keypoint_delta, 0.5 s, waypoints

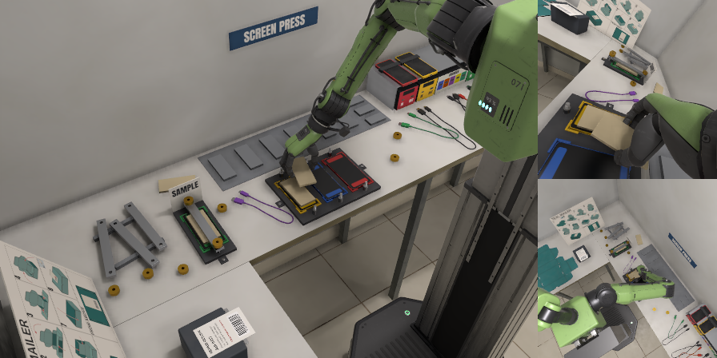R 88 1062 1121, 7 100 0, -95 6 -30, 46, tips 15 16 125, 23 77 126, 6 77 125, -10 43 56. Base. Camera 1128, 0 70 71, 100 1 0

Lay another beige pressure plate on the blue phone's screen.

R555506499492498507531499492t501510499i500495499m500495499r500500500 B500500500
